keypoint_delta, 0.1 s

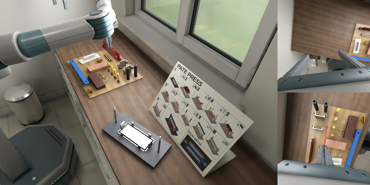R -190 642 1126, 1 100 1, -83 1 -56, 3. L -558 503 1463, 0 100 0, 76 0 -65, 128. Base. Camera 795, 0 68 73, 100 0 0

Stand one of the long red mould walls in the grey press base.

R527499421494501497502501500 L500500500500500500500499500
